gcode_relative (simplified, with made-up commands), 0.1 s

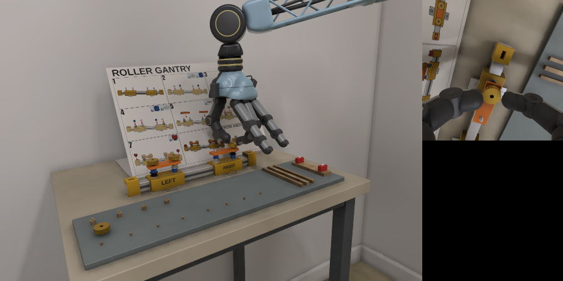R 700 -474 70, -1 1 -100, -83 56 1, 22, tips 0 -24 158, 30 124 157, 0 21 160, -30 122 159. Camera 618 261 272, 18 -95 -26, -98 -17 -5

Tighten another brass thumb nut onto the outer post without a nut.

G91 G1 X0.0 Y0.0 Z0.0 A0.2 B-0.1 C5.9 S21.8
M100 (ring) 0.0 1.1 -0.9
